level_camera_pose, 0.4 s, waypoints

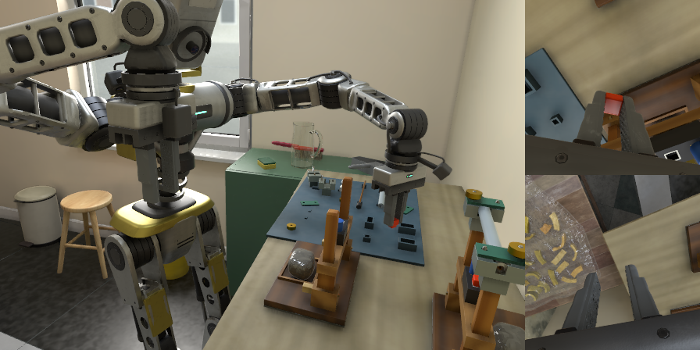R -133 190 463, 0 100 0, 44 0 90, 29. L 293 363 731, 1 100 0, -86 0 -51, 17. Base. Camera 532, 1 34 94, 100 -2 0
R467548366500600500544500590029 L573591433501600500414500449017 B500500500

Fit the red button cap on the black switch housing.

L560586432501600500400501492001
